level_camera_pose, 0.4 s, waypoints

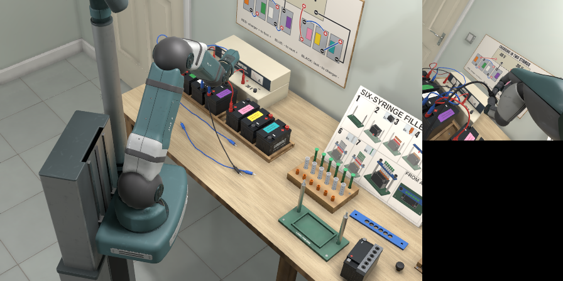R 88 1150 1596, 12 85 51, 45 -50 74, 0, tips 18 37 105, 19 57 108, 7 45 63. Base. Camera 2226, 1 68 73, 100 -2 0
R522788649512585551545450574000t500500500i500500500m500500500 B500500500

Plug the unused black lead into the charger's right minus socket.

R534793674491571570577461550000t502516491i503484490m500500501
